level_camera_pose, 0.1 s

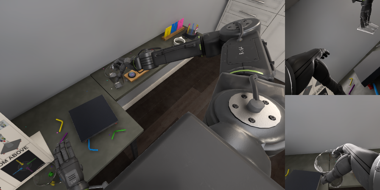R -133 481 473, -65 72 -25, -39 -3 92, 69, tips 12 -3 105, 17 80 106, 3 78 105, -10 75 102, -23 75 92. L -259 552 121, -45 59 67, 27 81 -53, 81, tips 13 25 94, 18 -103 95, 3 -103 96, -11 -104 93, -24 -98 78. Base. Head -41 54. Camera 702, 0 81 58, 100 0 0
R467620368435572475461497592069t500500500i500500500m500500500r500500500l500500500 L435638280455559567527581447081t500500500i500500500m500500500r500500500l500500500 B500500500 E500500

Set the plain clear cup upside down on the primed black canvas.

R459621354446578469471517594054t500505501i500499501m500496500l500501499 L441636283456545578505588452081t500494504i500511507m500512507r500511507l500510508 E501500
